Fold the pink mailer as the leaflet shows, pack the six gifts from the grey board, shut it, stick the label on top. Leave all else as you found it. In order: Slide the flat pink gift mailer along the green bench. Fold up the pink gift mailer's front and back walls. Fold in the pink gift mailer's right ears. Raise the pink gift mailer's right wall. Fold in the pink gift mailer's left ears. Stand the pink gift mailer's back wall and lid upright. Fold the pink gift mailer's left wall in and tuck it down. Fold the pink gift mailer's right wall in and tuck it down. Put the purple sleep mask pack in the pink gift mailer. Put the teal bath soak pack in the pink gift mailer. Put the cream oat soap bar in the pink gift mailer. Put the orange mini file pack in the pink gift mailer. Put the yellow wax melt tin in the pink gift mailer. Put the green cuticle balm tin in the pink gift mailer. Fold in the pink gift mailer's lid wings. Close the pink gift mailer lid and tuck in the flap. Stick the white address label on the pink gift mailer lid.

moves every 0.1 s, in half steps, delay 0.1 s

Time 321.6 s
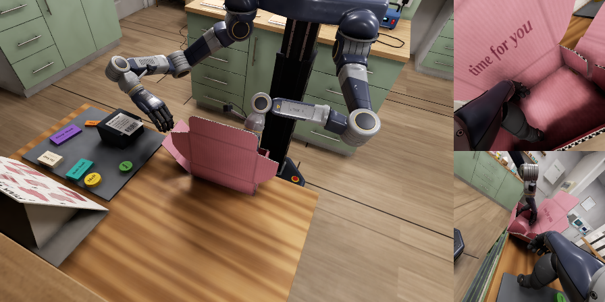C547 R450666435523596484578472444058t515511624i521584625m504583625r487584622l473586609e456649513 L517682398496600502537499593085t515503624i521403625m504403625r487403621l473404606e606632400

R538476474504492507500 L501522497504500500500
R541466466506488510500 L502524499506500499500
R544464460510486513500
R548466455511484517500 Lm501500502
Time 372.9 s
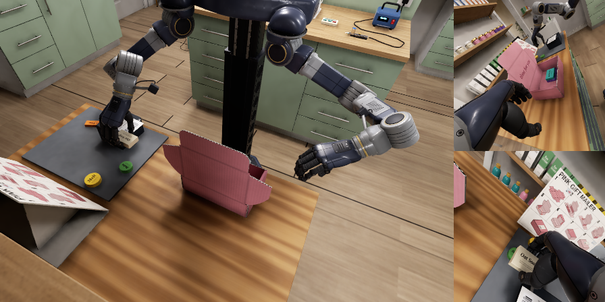C547 R427658408499600500457499410039t515517624i520571625m504571625r487570621l472588610e400645491 L566647369474597499596526505058t515490625i521417625m504416625r487416621l472414609e616631438

R619500496e539494426
R618500490502502499500e549490418
R619498485e558486415
R618498478e567482418
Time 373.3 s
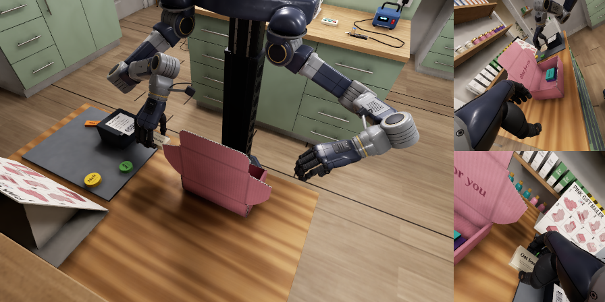C547 R454658406499600500456500410039t515516624i520571625m504571625r487570621l472588610e409644475 L566647369474597499596526505058t515490625i521417625m504416625r487416621l472414609e616631438

R616498470499500498500e572478424
R612498463
R612498459499502498500
R611500457
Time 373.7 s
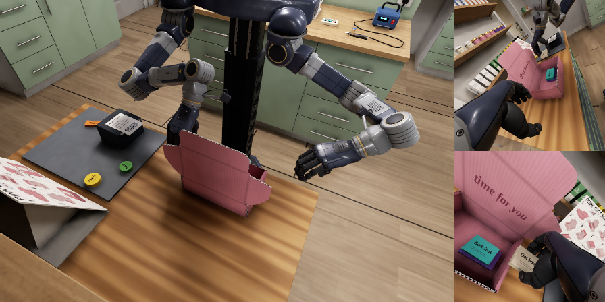C547 R480658399500600500456500410039t515516624i520571625m504571625r487570621l472588610e425639458 L566647369474597499596526505058t515490625i521417625m504416625r487416621l472414609e616631438

R609498454e596464450
R610498451e598460458
R607500450498500501500e603462468
R598506455498502501500e601466481
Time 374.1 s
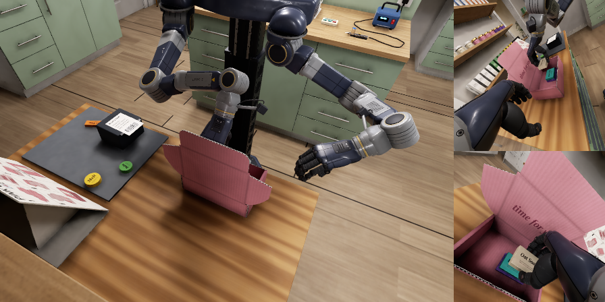C547 R505658388500600501455501411039t515516624i520571625m504571625r487570621l472588610e447632447 L566647369474597499596526505058t515490625i521417625m504416625r487416621l472414609e616632438

R585514460t498529493r501496499
R556522474
R527524487
R507516496
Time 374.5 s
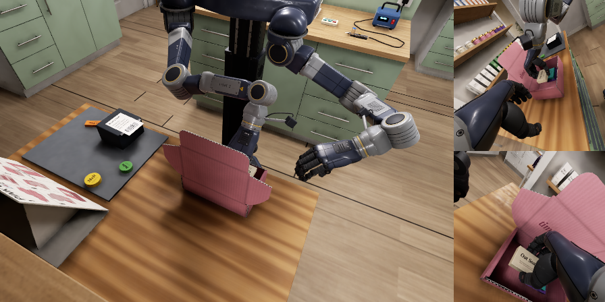C547 R521662380499600501454500411039t514516624i520570625m504571625r487570622l472588610e467626445 L567647369474596499596526505058t515490625i521417625m504416625r487416621l472414609e616631438

R498504501499500498500t501529493i500486497
hold
R499498503
R499500503
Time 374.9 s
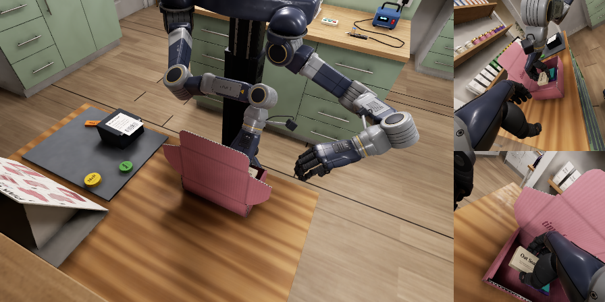C547 R521664380500600500454500411039t513516624i520570625m504571625r487571622l472588610e468627445 L566647369474597499596526505058t515490625i521417625m504416625r487416621l472414609e616631438

R499512503
R496528502
R496546500
R497560499
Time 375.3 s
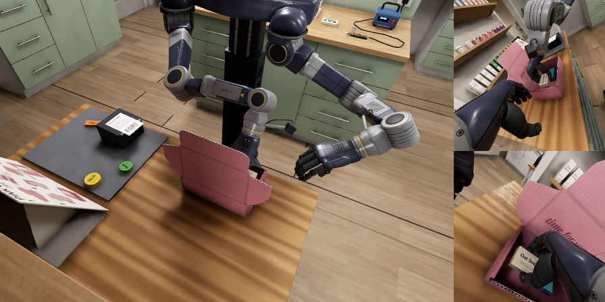C547 R521668379500600500454500411039t513516624i520570625m504571625r487571622l472588610e468629446 L566647369474596499596526505058t515490625i521417625m504416625r487416621l472414609e616631438

R498562501
R496552502t502529492
R499534503
R499518503
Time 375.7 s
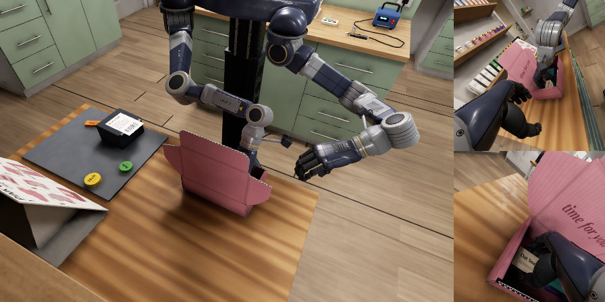C547 R521681379500600500454500411039t514516624i520571625m504571625r487570622l472588610e468635448 L566647369474596499596526505058t515490625i521417625m504416625r487416621l472414609e616631438

R499508503498498501500
hold
hold
hold
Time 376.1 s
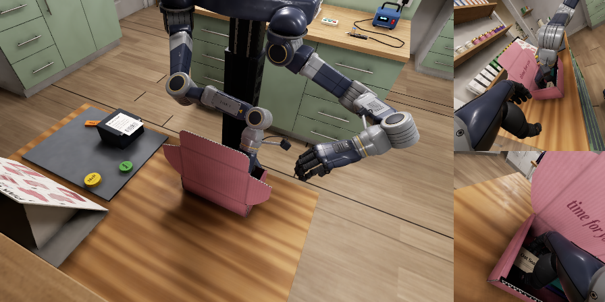C547 R521683379500600500455500411039t514517624i520571625m504571625r487570622l472588610e468636448 L566647369474596499596526505058t515490625i521417625m504416625r487416621l472414609e616631438

Rt500515498i500492499m500495499r500498499
Rt500500501i500499500m500499500r500499500l500501500
Rt500499500i500501500m500501500r500501500
Rt500498500i500503500m500503500r500503500l500503499
Rt500498499i500504500m500504500r500505500l500504499
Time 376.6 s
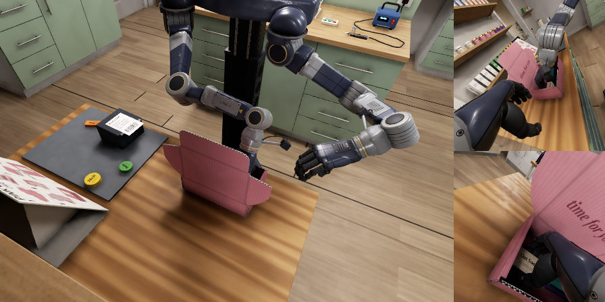C547 R521683379500600500455500411043t515514625i521572626m504571626r487571622l472588610e468636448 L566647369474596499596526505058t515490625i521417625m504416625r487416621l472414609e616631438

Rt500494500i500509500m500510500r500510500l500507497
Ri500510500m500510500r500511500l500507497
Rt500498500l500505498
Rl500502499
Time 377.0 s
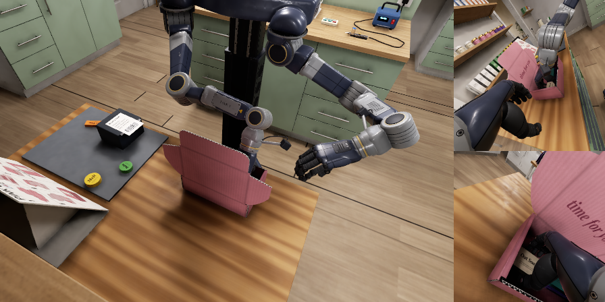C547 R521683379500600500455500411057t514509624i521581626m504581626r487581622l473593608e468636448 L566647369474596499596526505058t515490625i521417625m504416625r487416621l472414609e616631438

Rl500499501
Rl500496501
Rl500495502
R499496503l500496501e500490496
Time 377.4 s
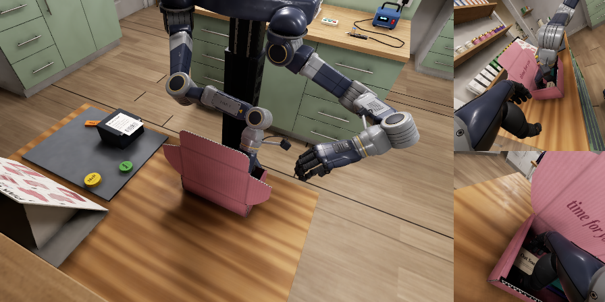C547 R521683379500600500455500411059t514509624i521584626m504584626r487584622l473593608e468636448 L566647369474596499596526505058t515490625i521417625m504416625r487416621l472414609e616631438

R499492503l499499500
R499482503
R497468504l499501499
R496442505
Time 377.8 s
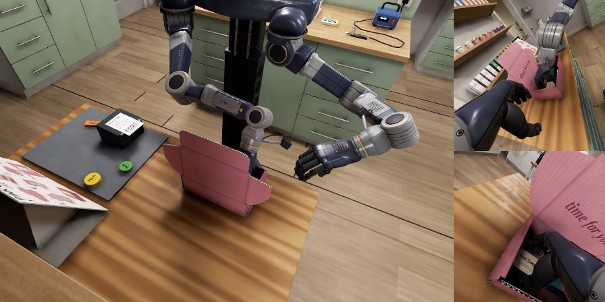C547 R521681379500600500455500411059t514509624i521584626m504584626r487584622l473585610e468634448 L566647369474596499596526505058t515490625i521417625m504416625r487416621l472414609e616632438

R492412507l500502499
R473406517502498499500l499503499
R444422531502494499500l499503499
R417450544500492500500e409508504
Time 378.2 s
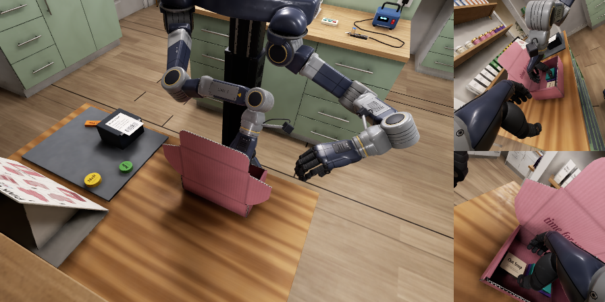C547 R519665380500600500455500410059t514509624i521584626m504584626r487584622l473584611e464629445 L567647369474596499596526505058t515490625i521417625m504416625r487416621l472414609e616631438

R396478555500490500500e389522518
R388496562502490499500e388534532
R386500563503490501500e393538545
R388502562501490502500e397536557
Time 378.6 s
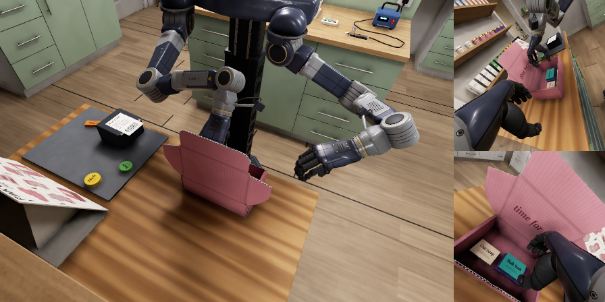C547 R498658391501600499462500408059t514509624i521584626m504584626r487584622l473583611e441634449 L566647369474596499596526505058t515490625i521417625m504416625r487416621l472414609e616632438

R388502562501490502500e400530567
R386502563503488501500
R386500563502488499500
R388500562502490499500e424530599
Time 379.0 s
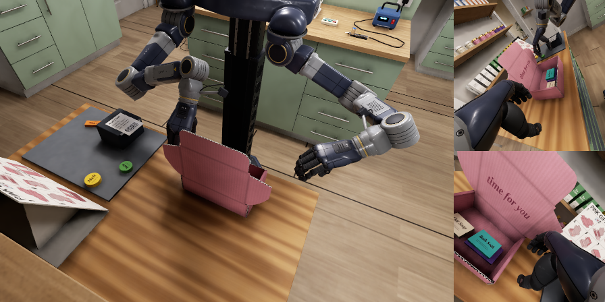C547 R473658404500600499469499405059t514509624i521584626m504584626r487584622l473583611e419641464 L566647369474596499596526505058t515490625i521417625m504416625r487416621l472414609e616631438

R388500562501490502500e433524606
R390500561501490502500e443522611
R390500561502490499500e457522617
R387500560502490499500e472522618
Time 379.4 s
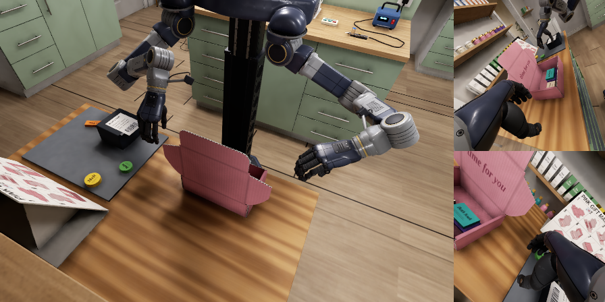C547 R448658417500600499477499403059t514509624i521584626m504584626r487584622l473583611e404648488 L566647369474596499596526505058t515490625i521417625m504416625r487416621l472414609e616632438

R387500560500490500500e486518615
R387500560500490500500
R388498562501488502500
R390500561501488502500
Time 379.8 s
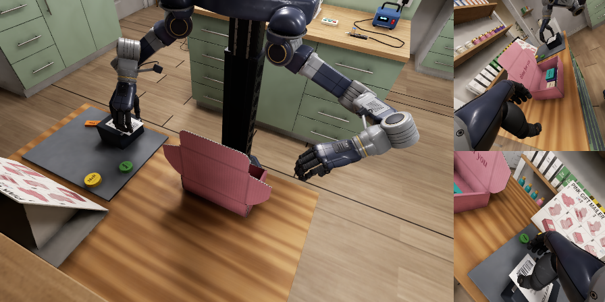C547 R423658429501600500485500401059t514509624i521584626m504584626r487584622l473583611e400652513 L566647369474596499596526505058t515490625i521417625m504416625r487416621l472414609e616631438

R387500560500490500500e508498573
R389500559500490500500e507492562
R390502561501490502500e504490548
R400516555501490502500e507496537
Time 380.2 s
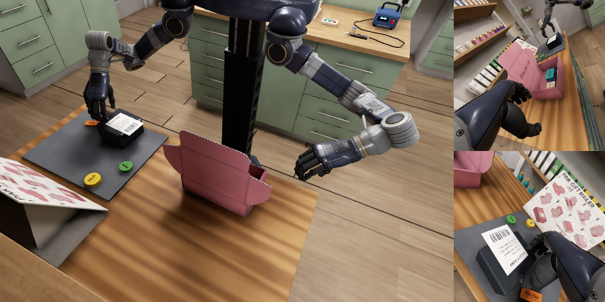C547 R398658442500600500493500400059t514509624i521584626m504584626r487584622l473583611e402653530 L566647369474596499596526505058t515490625i521417625m504416625r487416621l472414609e616631438

R419536544500492500500e514506526
R447546529
R474544514501498502500
R492530507
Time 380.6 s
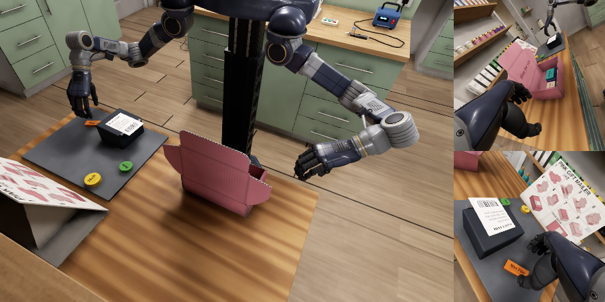C547 R380665452501600500499500400059t514509624i521584626m504584626r487584622l473583611e405654537 L566647369474597499596526505058t515490625i521417625m504416625r487416621l472414609e616631438

R499512503
hold
hold
R499514503
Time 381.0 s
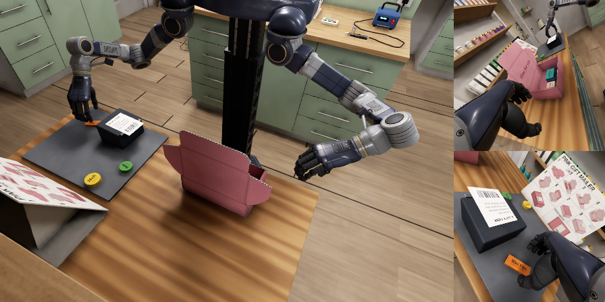C547 R379669452500600500499500400059t514509624i521584626m504584626r487584622l473583611e407656537 L566647369474597499596526505058t515490625i521417625m504416625r487416621l472414609e616631438

R499530503
R499544503500498500500
R498550501
R500540500
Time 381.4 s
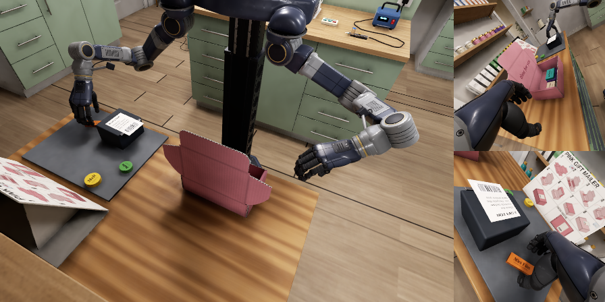C547 R379675452500600500500500400059t514509624i521584626m504584626r487584622l473583611e410659537 L566647369474597499596526505058t515490625i521417625m504416625r487416621l472414609e616631438

R501524502
R501512502
hold
hold
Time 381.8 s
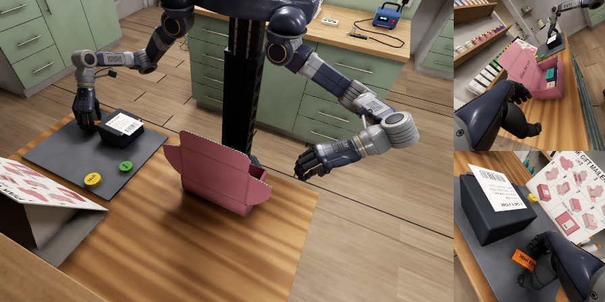C547 R379682452500600500500500400059t514509624i521584626m504584626r487584622l473583611e413662537 L566647369474597499596526505058t515490625i521417625m504416625r487416621l472414609e616631438

Rt501505500i500497499m500495499r500496500
Ri500496500m500495500r500495500l499503498
Rt500505500i500495500m500495500r500495500l499503498
Rt500505500i500495500m500495500r500495500l499503498
Ri500495500m500495500r500495500l499503498
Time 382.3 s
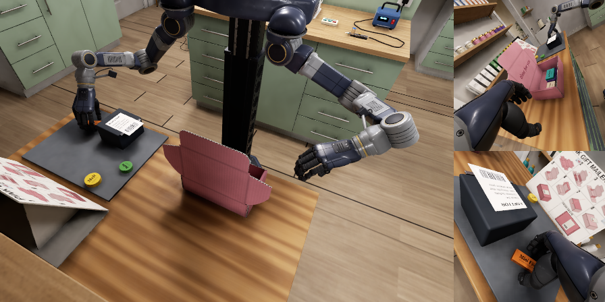C547 R379682452500600500500500400050t515514624i521580625m504579625r487580622l473583611e413662537 L566647369474597499596526505058t515490625i521417625m504416625r487416621l472414609e616631438

Rt500504500i500495500m500495500r500495500l499503498
Rt500503500i500495500m500495500r500495500l499508498
Rt500504500i500495500m500495500r500495500
Ri500495500m500495500r500495500
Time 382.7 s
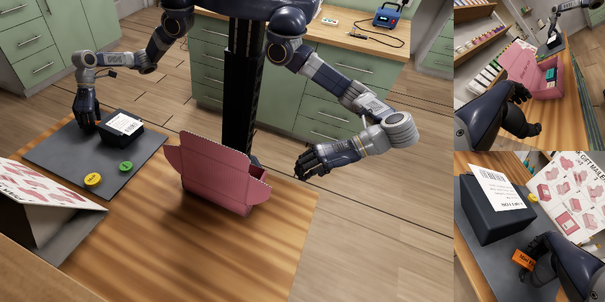C547 R379682452500600500500500400039t515519624i521573625m504572625r487574622l473584611e413662537 L566647369474597499596526505058t515490625i521417625m504416625r487416621l472414609e616631438

Rt500504500i500495500m500495500r500495500
Rt500504500i500495500m500495500r500495500
Ri501495500m500495500r500495500
Rt500503500i501495500m500495500r500495500
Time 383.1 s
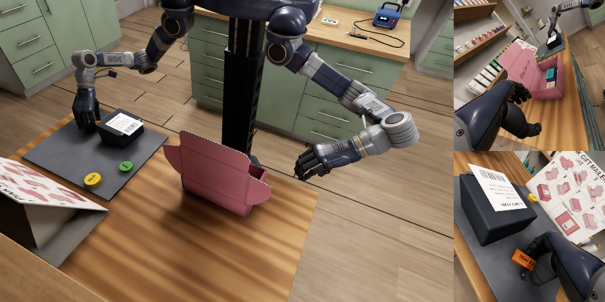C547 R379682452500600500500500400028t515523624i520567625m504566625r487567622l472591609e413662537 L566647369474597499596526505058t515490625i521417625m504416625r487416621l472414609e616631438

Rt500503500i500495500m500495500r500495500
Rt500499500i500495500m500500499r500495500
Rt500505499i500497499m500498499r500494500
Rt501517496i499493497m500496498r500496500l501499500
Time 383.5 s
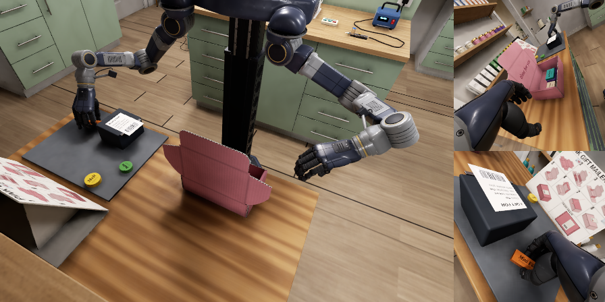C547 R379681452500600500500500400024t515524625i521562626m504562626r487561622l472591609e413662537 L566647369474597499596526505058t515490625i521417625m504416625r487416621l472414609e616631438

Rt502528491i499489495m500493497r500497499
R499498503t502529490i499487495m500493497r501495498l500499500
R499486503i500485495m501492497l500498501e489490506
R499468503t501526491
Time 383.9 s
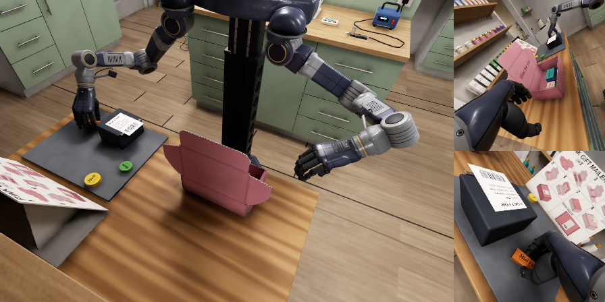C547 R379681452500600500500500400020t516527624i521563625m503561625r487560622l472589609e413661537 L566647369474597499596526505058t515490625i521417625m504416625r487416621l472414609e616631438

R501434502t500526491
R504406500l501501500
R521398493499502498500
R540406482499504498500e457456485
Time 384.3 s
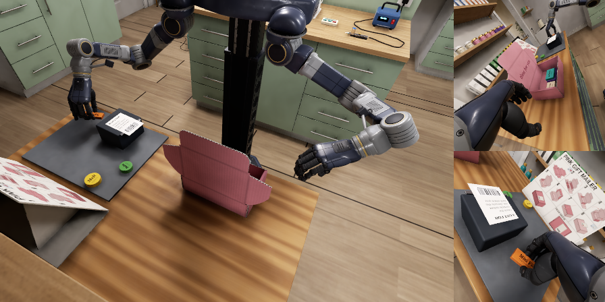C547 R379668452500600500500500400020t517527624i522562625m504561625r488559622l472588610e406655537 L566647369474597499596526505058t515490625i521417625m504416625r487416621l472414609e616631438

R566436466500508500500e467470477
R590468453500510500500e480488463
R604488445500512500500e487498452
R609496445500512500500e489498442
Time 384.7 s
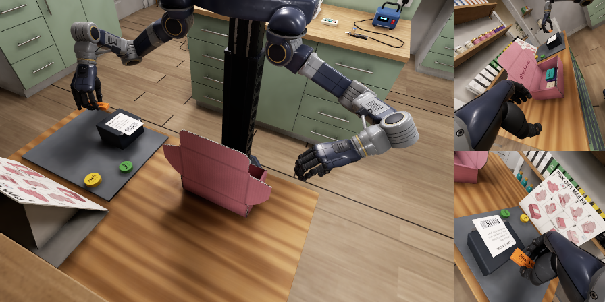C547 R393654445500600500495500400020t517527624i522562625m504561625r488559622l473588610e399649531 L566647369474597499596526505058t515490625i521417625m504416625r487416621l472414609e616632438

R611500444499512498500e487496432
R609500445499512498500
R609498445500512500500t499526491
R611498444500512500500
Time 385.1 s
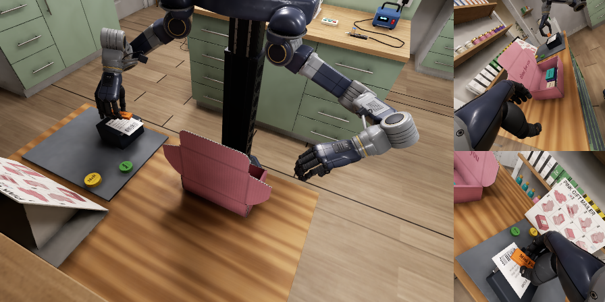C547 R417653432500600500486500401020t517527624i522562625m504561625r488559622l473588610e396648516 L566647369474597499596526505058t515490625i521417625m504416625r487416621l472414609e616632438

R611498444497512499500e510476385
R609500445497512499500e522472383
R609500445500514500500e537472377
R609500445500514500500e554474379
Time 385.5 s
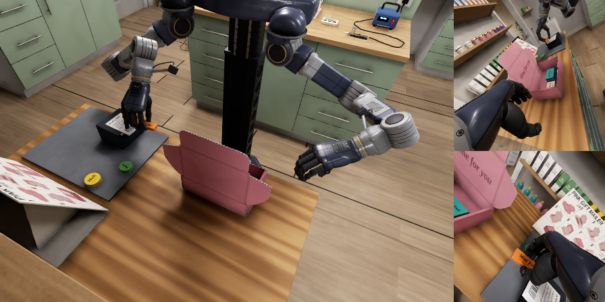C547 R442653419500600500476500403020t517527624i522562625m504561625r488559622l473588610e399643491 L566647369474597499596526505058t515490625i521417625m504416625r487416621l472414609e616631438

R609498445499512498500e568474387
R610498446499512498500e578474398
R610498446499512498500t498526491e588472406
R610500446498510501500e594472418
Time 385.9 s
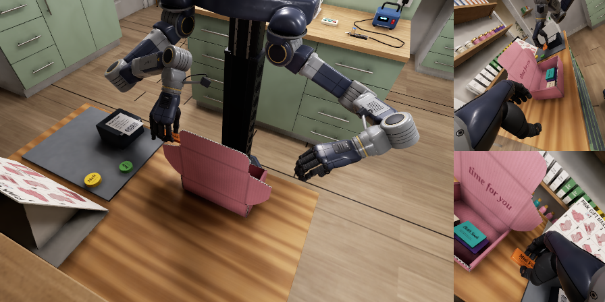C547 R466653406500600501467500406020t517527624i522562625m504561625r488559622l473588610e413637465 L566647369474597499596526505058t515490625i521417625m504416625r487416621l472414609e616631438

R609502445498510501500e600470429
R604506448499512498500
R588524456499510498500
R567540468497506499500
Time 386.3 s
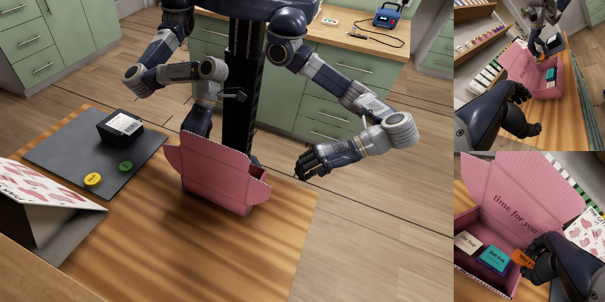C547 R490654394500600501458501409020t516527624i522562625m504561625r488559622l473588610e435630450 L567647369474597499596526505058t515490625i521417625m504416625r487416621l472414609e616632438

R538544482497504499500
R515538494
R503522501
hold
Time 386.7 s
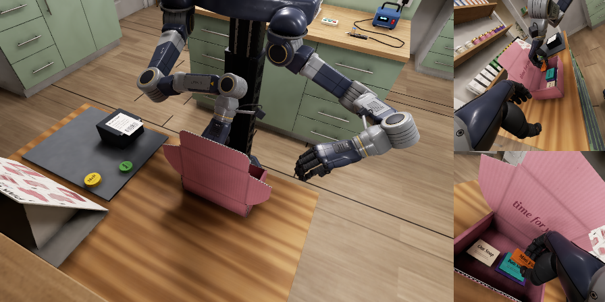C547 R500663388500600500455500411020t516527624i522562625m504561625r488559622l473588610e445633448 L566647369474596499596526505058t515490625i521417625m504416625r487416621l472414609e616632438

hold
hold
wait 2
R496498505
hold
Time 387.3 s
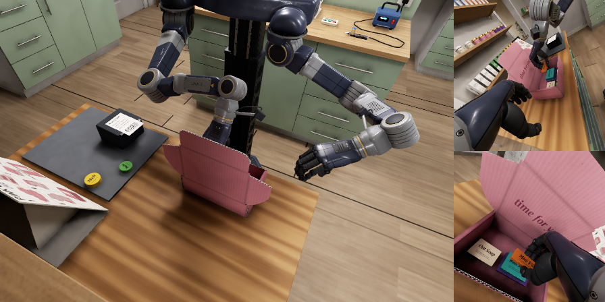C547 R501664388500600500455500411020t516527624i522562625m504561625r488559622l473588610e445633448 L566647369474596499596526505058t515490625i521417625m504416625r487416621l472414609e616632438

hold
hold
R498514501
R497530499e497506504
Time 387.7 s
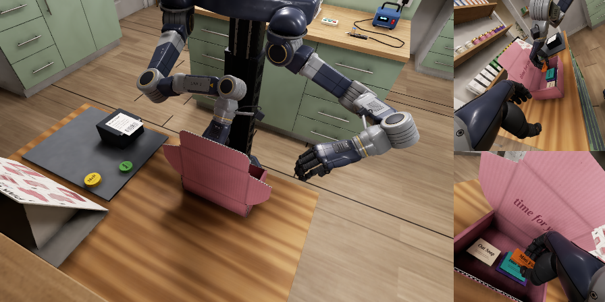C547 R500664389500600500455500411020t516527624i522562625m504561625r488559622l473588610e445633448 L566647369474596499596526505058t515490625i521417625m504416625r487416621l472414609e616632438

R496544497
R496550497
R498540501t497526491r500495498
R499522503
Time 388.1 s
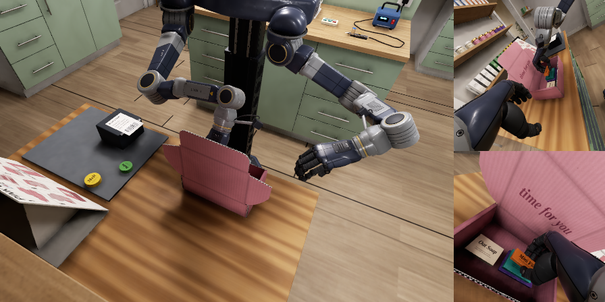C547 R500673388500600500455500411020t516527624i522562625m504561625r488559622l473588610e444637450 L566647369474596499596526505058t515490625i521417625m504416625r487416621l472414609e616631438

R497508504
hold
R499498503
hold
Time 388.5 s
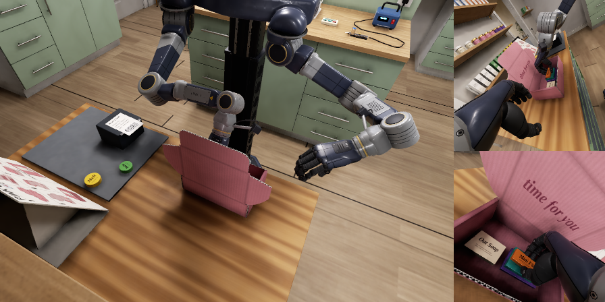C547 R500676388500600500455500411020t515526624i522562625m504561625r487560622l473588610e444638451 L566647369474596499596526505058t515490625i521417625m504416625r487416621l472414609e616631438

Rt499520494i499489497m500494498r501495498
Rt499507498i500496499m500498499r500498499l500501500
Rt500499500i500501500m500501500r500501500
Rt500498500i500502500m500502500r500502500l500502499
Rt500498500i500504500m500503500r500504500l500503499
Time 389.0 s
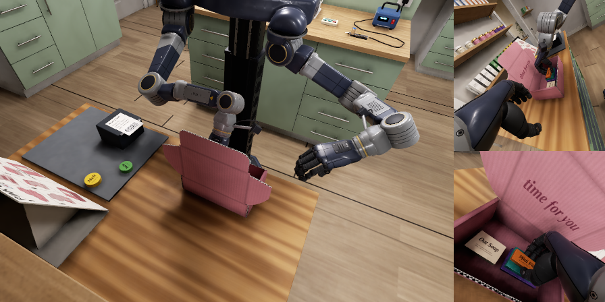C547 R500676388500600500455500411022t515525624i522562626m504562625r487560622l472588610e444638450 L566647369474596499596526505058t515490625i521417625m504416625r487416621l472414609e616631438

Rt500497500i500504500m500504500r500504500
Rt500489500i500513500m500514500r500516500l501507497
Rt500482500i500520500m500521500r500523500l500513494
Ri500519500m500519500r500520500l500511495
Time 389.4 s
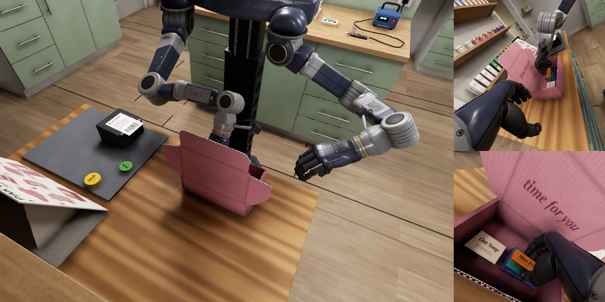C547 R500676388500600500455500411034t515520624i522569626m504569625r487568622l472592608e444638450 L566647369474596499596526505058t515490625i521417625m504416625r487416621l472414609e616631438

Rt500492500m500512500r500512499l499507496
Rm500505500
Ri499501500l500501500
Rl500501500
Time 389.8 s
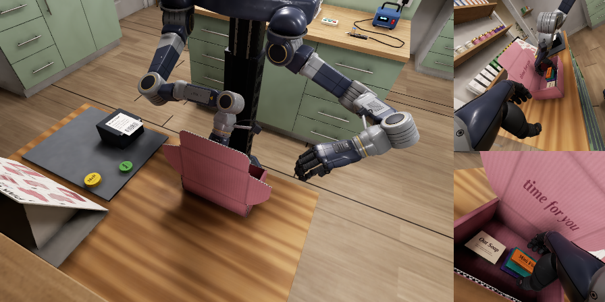C547 R500676388500600500455500411068t515505624i522588626m504588625r487589622l472602604e444638450 L566647369474596499596526505058t515490625i521417625m504416625r487416621l472414609e616631438

Rl500499501
Rl500496502
R499496503l500495502
R499490503l500495502
R499478503l500496502
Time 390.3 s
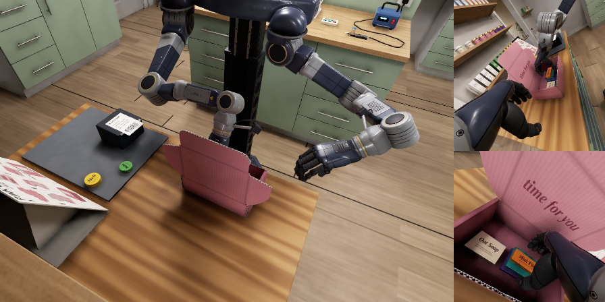C547 R500676388500600500455500411068t515505624i521588626m504588625r487589621l472598605e444638450 L566647369474596499596526505058t515490625i521417625m504416625r487416621l472414609e616631438

R497464504l501494503
R489440509500502500500l501494503
R475424516500504500500l500496501e484466488
R447436529500512500500e463476500
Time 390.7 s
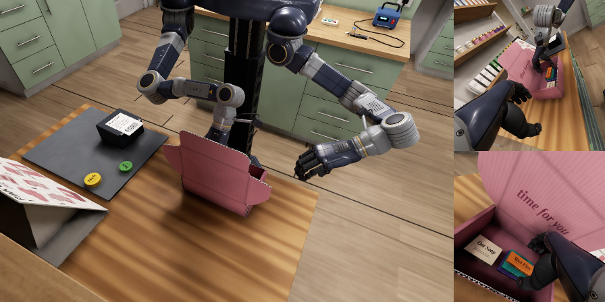C547 R499668388500600500454500411068t515505624i521588626m504588625r487589621l473592608e444635449 L566647369474596499596526505058t515490625i521417625m504416625r487416621l472414609e616631438

R419462544501518502500e447498516
R400484555500522500500l500499501e435516531
R393496559502524499500e429524541
R388500553502526499500l500499501e432524547
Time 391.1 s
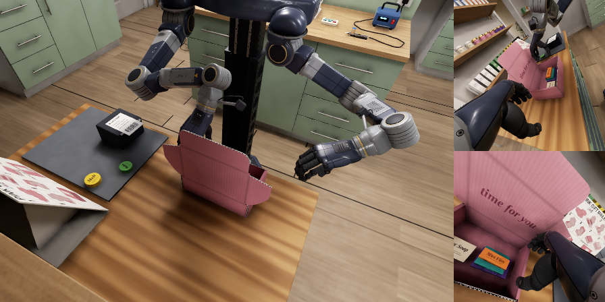C547 R483658397500600499444499417068t515505624i521588626m504588625r487589621l472590609e432634452 L566647369474596499596526505058t515490625i521417625m504416625r487416621l472414609e616631438

R386502542501526502500l500501500e434520550
R384506521501528502500e441514551
R382508501503528501500e450508546
R382510480500526500500e458500537
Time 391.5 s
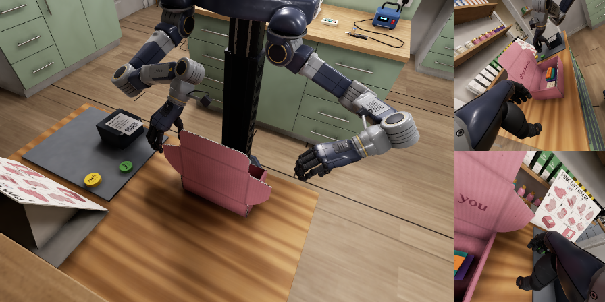C547 R458659405500600499428500430068t515505624i521588626m504588625r487589621l472590609e417639463 L566647369474596499596526505058t515490625i521417625m504416625r487416621l472414609e616631438

R385510465500526500500e467494527
R386510458500526500500e476488515
R388510454498524501500
R387510453498524501500
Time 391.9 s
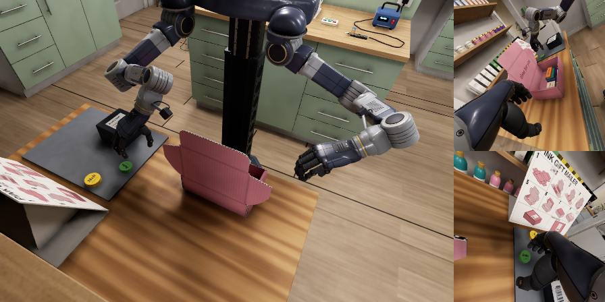C547 R432661397501600500416501446068t515505624i521588626m504588625r487589621l472591609e409638470 L566647369474596499596526505058t515490625i521417625m504416625r487416621l472414609e616631438

R388510454498524501500
R396516457499524503500
R408522462499522503500e506478481
R437526473498514501500
